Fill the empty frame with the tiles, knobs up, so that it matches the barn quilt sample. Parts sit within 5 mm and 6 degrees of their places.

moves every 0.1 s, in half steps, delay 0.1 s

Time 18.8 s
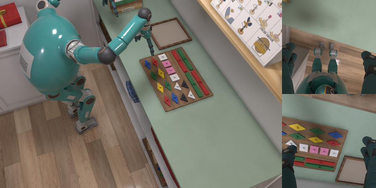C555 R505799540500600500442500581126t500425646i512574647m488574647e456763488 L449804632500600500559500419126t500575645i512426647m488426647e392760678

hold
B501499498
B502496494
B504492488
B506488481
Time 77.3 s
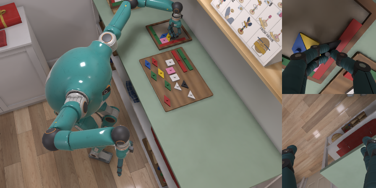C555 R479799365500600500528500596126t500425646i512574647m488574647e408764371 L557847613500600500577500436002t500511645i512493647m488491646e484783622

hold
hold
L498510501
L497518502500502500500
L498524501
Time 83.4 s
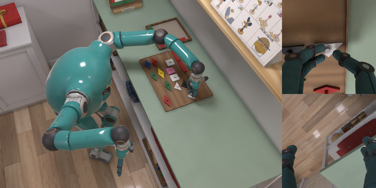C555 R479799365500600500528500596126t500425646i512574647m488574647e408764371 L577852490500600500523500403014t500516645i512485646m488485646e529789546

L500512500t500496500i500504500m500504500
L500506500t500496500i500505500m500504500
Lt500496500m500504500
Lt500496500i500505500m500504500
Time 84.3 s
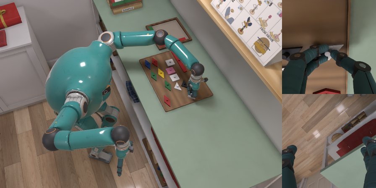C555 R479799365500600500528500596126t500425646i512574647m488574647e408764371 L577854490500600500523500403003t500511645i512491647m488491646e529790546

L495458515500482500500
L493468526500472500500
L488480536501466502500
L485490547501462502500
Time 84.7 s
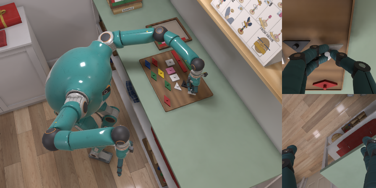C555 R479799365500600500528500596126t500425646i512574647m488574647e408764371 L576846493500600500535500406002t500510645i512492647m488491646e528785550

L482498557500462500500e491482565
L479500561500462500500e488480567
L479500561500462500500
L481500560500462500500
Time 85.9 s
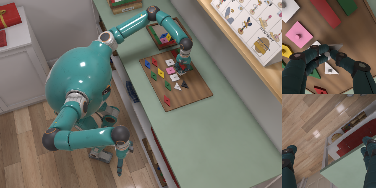C555 R479799365500600500528500596126t500425646i512574647m488574647e408764371 L563845530500600500593500464002t500510645i512492647m488491646e518779588

L482500561501462502500
L481500560501462502500
L479500561500462500500
L479500561500462500500e461496544
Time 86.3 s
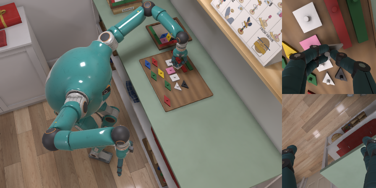C555 R479799365500600500528500596126t500425646i512574647m488574647e408764371 L559845543500600500600500492002t500510645i512492647m488491646e511779599

L479500561501464502500
L481498560501464502500
L481500560500462500500
L479500561500462500500
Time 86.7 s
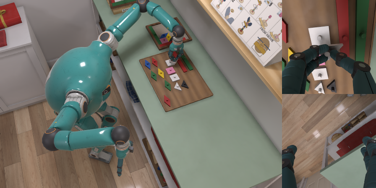C555 R479799365500600500528500596126t500425646i512574647m488574647e408764371 L554845556500600500598500520002t500510645i512492647m488491646e502779608

L479500561500462500500
L481500560503462501500
L481500560503462501500
L479500561500464500500
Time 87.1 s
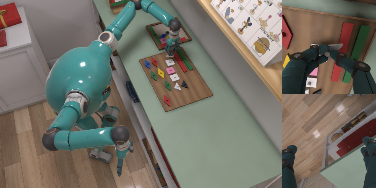C555 R479799365500600500528500596126t500425646i512574647m488574647e408764371 L550845569500600500588500547002t500510645i512492647m488491646e493780616

L479500561500464500500
L479498561500462500500
L481498560500462500500
L481500560500462500500
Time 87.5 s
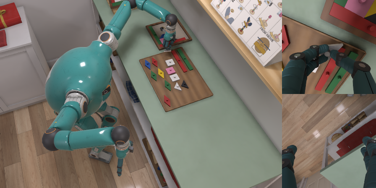C555 R479799365500600500528500596126t500425646i512574647m488574647e408764371 L545845582500600500572500570002t500510645i512492647m488491646e483782622

L481500560500462500500
L479500561500462500500
L479500561501464502500
L479500561501462502500e462514515
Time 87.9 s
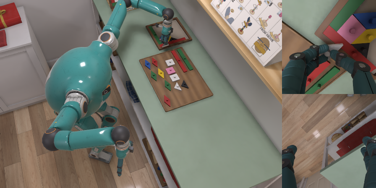C555 R479799365500600500528500596126t500425646i512574647m488574647e408764371 L541845595500600500549500587002t500510645i512492647m488491646e474784626

L481500560502462499500
L481500560502462499500
L479500561500462500500
L479500561500464500500
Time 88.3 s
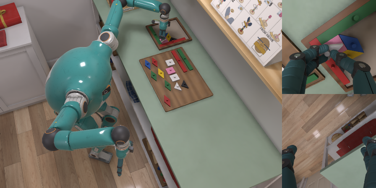C555 R479799365500600500528500596126t500425646i512574647m488574647e408764371 L537845608500600500523500597002t500510645i512492647m488491646e466786629

L481500560500464500500
L484504553500462500500
L485510543500462500500e479508504
L489514531501468502500e488508503
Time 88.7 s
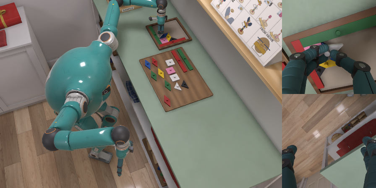C555 R479799365500600500528500596126t500425646i512574647m488574647e408764371 L533845621500600500495500600002t500510645i512492647m488491646e459787630

L494514520500476500500
hold
L499504503502496499500
hold
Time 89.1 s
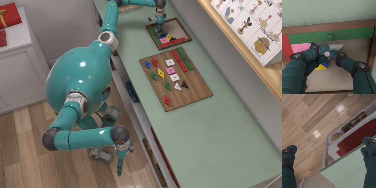C555 R479799365500600500528500596126t500425646i512574647m488574647e408763371 L531848626500600500477500597002t500510645i512492647m488491646e457788631

hold
L500508500500502500500
L500518500
L500524500498502501500
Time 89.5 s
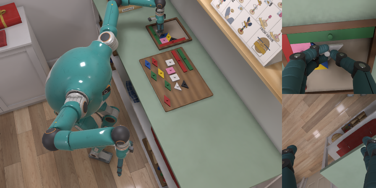C555 R479799365500600500528500596126t500425646i512574647m488574647e408763371 L531848626500600500477500597002t500510645i512492647m488491646e457788631

L499524498
L501520497
L500514496
L501508494
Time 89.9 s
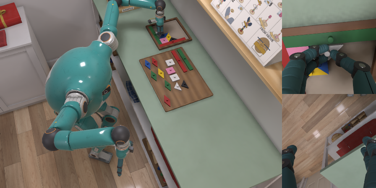C555 R479799365500600500528500596126t500425646i512574647m488574647e408763371 L531853625500600500478500598002t500510645i512492647m488491646e457788631

L501504494
Lt500500499i500499500m500499500
L499498498t500503500i500496500m500497500
Lt500506500i500494500m500495500
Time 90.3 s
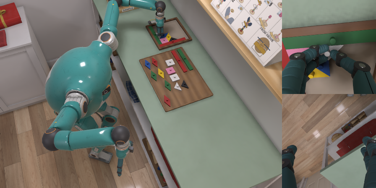C555 R479799365500600500528500596126t500425646i512574647m488574647e408763371 L531854624500600500478500598002t500510645i512491647m488490646e458788631

Lt500505501i500494500m500495500
hold
Li500498500
L500498500
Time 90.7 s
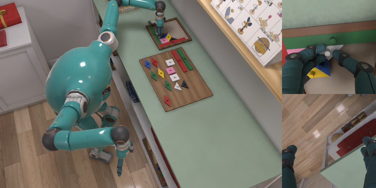C555 R479799365500600500528500596126t500425646i512574647m488574647e408763371 L531854624500600500478500598013t500516646i512485647m488485646e458788631

L500486500
L501474497500502500500
L501464490500508500500
L500460478500516500500e503504501
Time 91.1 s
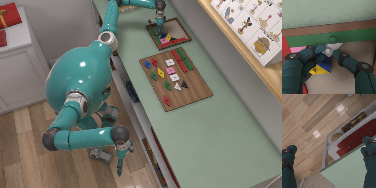C555 R479799365500600500528500596126t500425646i512574647m488574647e408763371 L531850624500600500479500598014t500516646i512485646m488485646e457787631

L501468457500526500500e507506500
L504480436500532500500
L506490416501534502500
L507496403500536500500
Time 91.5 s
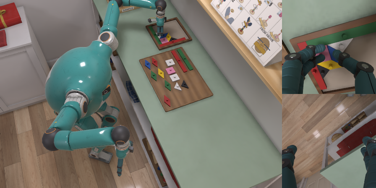C555 R479799365500600500528500596126t500425646i512574647m488574647e408764371 L532844613500600500499500600014t500516646i512485646m488485646e459788631

L507500399500534500500
L505500397500534500500
L505500397498534501500
L505500397498534501500
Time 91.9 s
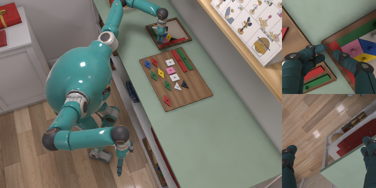C555 R479799365500600500528500596126t500425646i512574647m488574647e408763371 L533844591500600501525499597014t500516646i512485646m488485646e468785629

L505502397500534500500
L507502396500534500500
L507500396498534501500
L505500397498534501500e572484457
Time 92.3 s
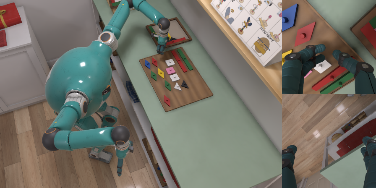C555 R479799365500600500528500596126t500425646i512574647m488574647e408763371 L535844569500600501549499587014t500516646i512485646m488485646e482782623

L507500399499534498500e569480451
L507498396499534498500e569478444
L505500397498534501500e569482437
L505500397498534501500e567486431
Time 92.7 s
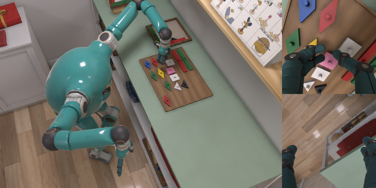C555 R479799365500600500528500596126t500425646i512574647m488574647e408763371 L536844546500600500569500572014t500516646i512485646m488485646e497778612

L505500397500534500500e565486423
L505502397500536500500e560488419
L505502397498536501500e553490416
L505500397497534499500
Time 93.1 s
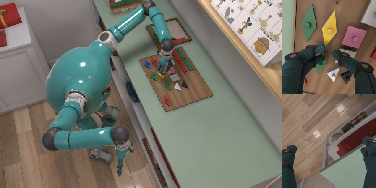C555 R479799365500600500528500596126t500425646i512574647m488574647e408763371 L537844524499600501586500552014t500516646i512485646m488485646e512775595

L505498397499534498500
L507500399500534500500
L505506397498534501500
L507510399497534499500
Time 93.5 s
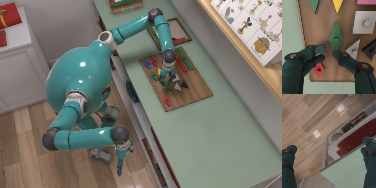C555 R479799365500600500528500596126t500425646i512574647m488574647e408763371 L539844502499600501596500528014t500516646i512485646m488485646e521775576

L506516409499534498500
L504518424499534498500
L502518447500528500500
L503516467500522500500e503506467
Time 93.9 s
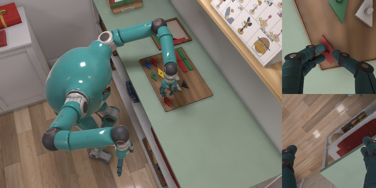C555 R479799365500600500528500596126t500425646i512574647m488574647e408763371 L540847484500600500600500503014t500516646i512485646m488485646e526778557

L502510485
L500502496497504499500
hold
L501500502500500500500
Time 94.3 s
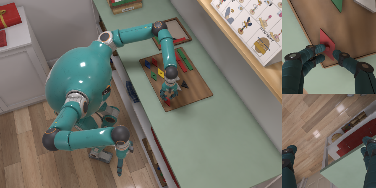C555 R479799365500600500528500596126t500425646i512574647m488574647e408764371 L540849481500600500600500496014t500516646i512485646m488485646e527779552

hold
L500500500
hold
L500504500
L500510500
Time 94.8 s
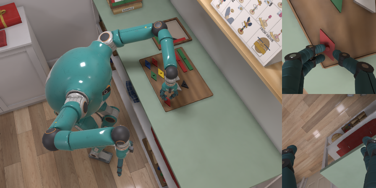C555 R479799365500600500528500596126t500425646i512574647m488574647e408764371 L540849481500600500600500496014t500516646i512485646m488485646e527779552

L500520500
L500526500t500495500i500504500m500504500
L500522500i500505500
L500514500t500494500m500504500
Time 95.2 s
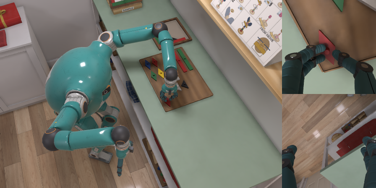C555 R479799365500600500528500596126t500425646i512574647m488574647e408764371 L540854481500600500600500496010t500514646i512486647m488486646e527781552

Lt500494500i500505500m500505500
Lt500495500i500505500
Lt500499500i500505500m500505500
Li500506500m500506500
L498500501t500497499i500502499m500502499
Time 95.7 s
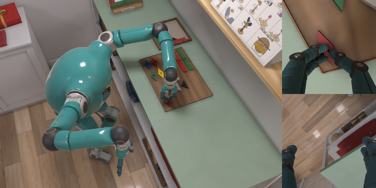C555 R479799365500600500528500596126t500425646i512574647m488574647e408764371 L540854481500600500600500496001t500509646i512491647m488490647e527782552

L501490502i500502499
L501476502t500495498
L501462509500498500500
L502458522500496500500
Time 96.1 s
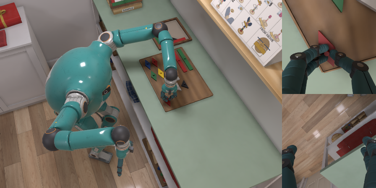C555 R479799365500600500528500596126t500425646i512574647m488574647e408764371 L540852481500600500600500496001t500509646i512491647m488491647e527781552

L506466543500494500500
L509478563500494500500
L512490582500492500500
L514496596500492500500
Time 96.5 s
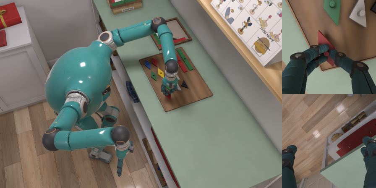C555 R479799365500600500528500596126t500425646i512574647m488574647e408764371 L541845489500600500600500500001t500508646i512491648m488490647e525777561

L513500603500492500500e474494590
L513500603500492500500
L514500600501494502500
L513502603503494501500
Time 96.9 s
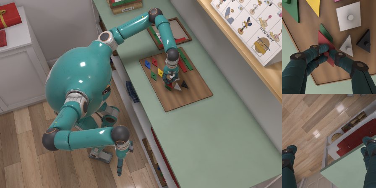C555 R479799365501600500528500596126t500425646i512574647m488574647e408763371 L544844511500600499600500506001t500508646i512491648m488490647e520776581

L515500602502492499500
L515500602500492500500
L513500603501492502500
L513500603500492500500
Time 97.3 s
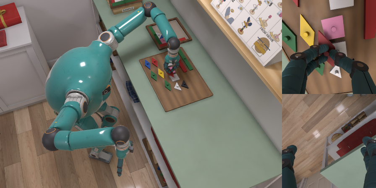C555 R479799365500600500528500596126t500425646i512574647m488574647e408763371 L547845533500600500599500511001t500508646i512491648m488490647e511779597

L514498600500492500500
L515498602500494500500
L514500600502494499500
L513500603502492499500
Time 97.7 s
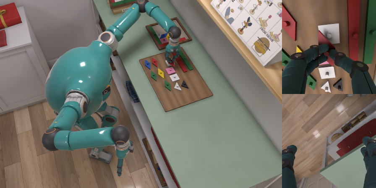C555 R479799365500600500528500596126t500425646i512574647m488574647e408763371 L550844555500600499599500516001t500508646i512491648m488490647e501781610

L515500602500492500500
L515500602500492500500
L515500602502492499500
L512500601502492499500
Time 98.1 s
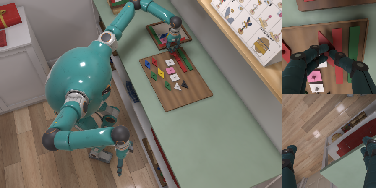C555 R479799365500600500528500596126t500425646i512574647m488574647e408763371 L553844577500600499598500522001t500508646i512491648m488490647e491782618

L512500601501492502500
L515500602501492502500
L515500602502494499500
L513500598502494499500
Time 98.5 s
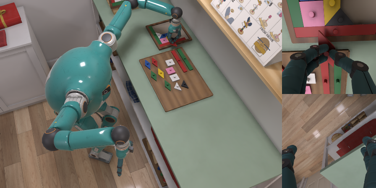C555 R479799365500600500528500596126t500425646i512574647m488574647e408763371 L555844599499600500596501528001t500508646i512491648m488490647e485783621

L512504590500492500500
L511510573500492500500
L507514552502494499500
L504516533502496499500
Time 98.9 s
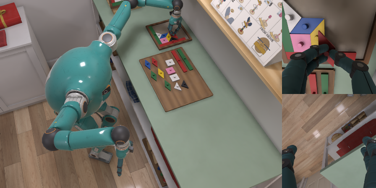C555 R479799365500600500528500596126t500425646i512574647m488574647e408763371 L558845618499600500594501533001t500508646i512491648m488490647e484783622

L502510515
hold
hold
hold
hold
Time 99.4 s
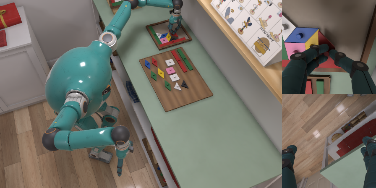C555 R479799365500600500528500596126t500425646i512574647m488574647e408763371 L558847623500600500594500534001t500508646i512491648m488490647e484784622

hold
hold
L502500499
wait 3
L498508501500498500500
L499516503
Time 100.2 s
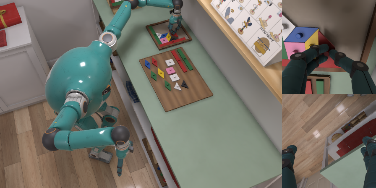C555 R479799365500600500528500596126t500425646i512574647m488574647e408763371 L559847623500600500594500535001t500508646i512491648m488490647e485784622

L499522503500498500500
L500526500
L499522498
L499516498
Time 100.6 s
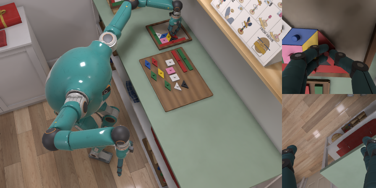C555 R479799365500600500528500596126t500425646i512574647m488574647e408763371 L558852623500600500593500536001t500508646i512491648m488490647e485784622

L499508498
Lt500497499
Lt500499499i500500499m500500499
Lt500504499i500496499m500497499
Lt500507500i500494500m500495500
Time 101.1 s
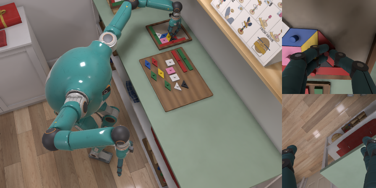C555 R479799365500600500528500596126t500425646i512574647m488574647e408763371 L558854623500600500593500536001t500509646i512491647m488490647e485784622

Lt500507500i500494500m500495500
L500498500
hold
hold
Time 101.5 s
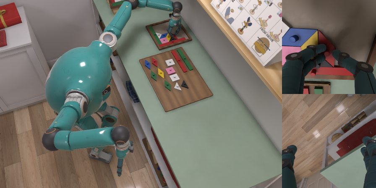C555 R479799365500600500528500596126t500425646i512574647m488574647e408763371 L558854623500600500593500536013t500516646i512486647m488485646e485784622

hold
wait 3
L500486500
L499472498
L495460492500504500500
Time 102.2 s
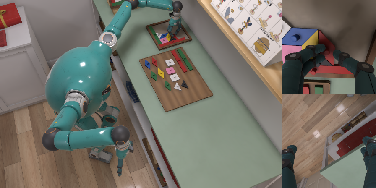C555 R479799365500600500528500596126t500425646i512574647m488574647e408763371 L558852623500600500593500536014t500516645i512485647m488485646e485784622

L492460479500510500500
L484470460500514500500
L475482442500516500500
L468492423500516500500
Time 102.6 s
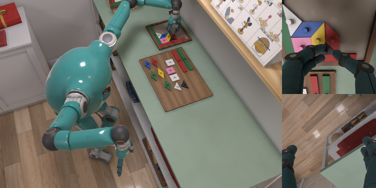C555 R479799365500600500528500596126t500425646i512574647m488574647e408763371 L556845616500600500596500529014t500516645i512485647m488485646e482783623

L462498410500516500500
L460500404498518501500
L459500403499518503500
L459500403499516503500
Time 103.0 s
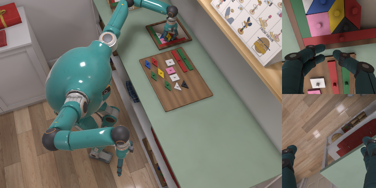C555 R479799365500600500528500596126t500425646i512574647m488574647e408763371 L548844597500600500599500516014t500516645i512485647m488485646e479782624

L460502404500518500500
L460502404500518500500
L459500403498518501500
L459500403498516501500
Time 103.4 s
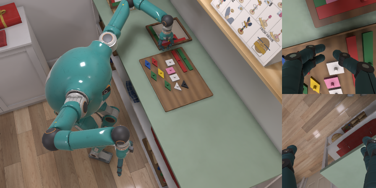C555 R479799365500600500528500596126t500425646i512574647m488574647e408763371 L539844576500600501600500503014t500516645i512485647m488485646e481782623

L460500404498516501500
L460500404498518501500e547498473
L460500404498518501500e553494464
L462504403500518500500
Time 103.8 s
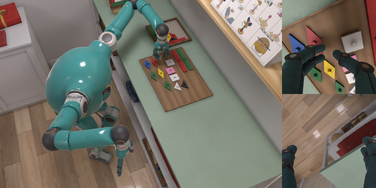C555 R479799365500600500528500596126t500425646i512574647m488574647e408763371 L531844555500600500600500490014t500516645i512485647m488485646e490782619

L461510406500516500500
L464516414498516501500
L470518427498516501500
L478518450498514501500
